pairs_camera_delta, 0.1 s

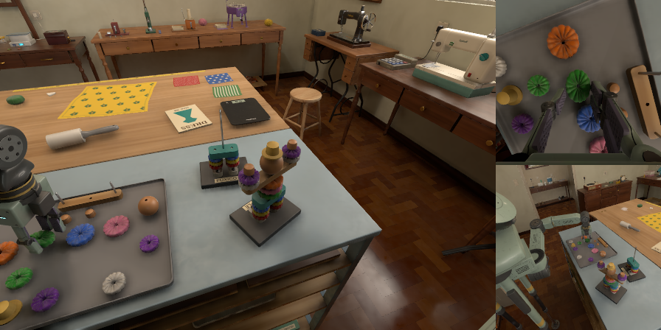R -442 152 507, -20 75 63, 3 -64 77, 43. Base. Camera 1338, 0 -77 -64

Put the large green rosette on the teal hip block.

position x=+33 y=-35 z=-6 rotation rx=+0.0 ry=+0.6 rz=+0.5 grip=-5 | base forward=+0 left=+0 turn_left=+0.0
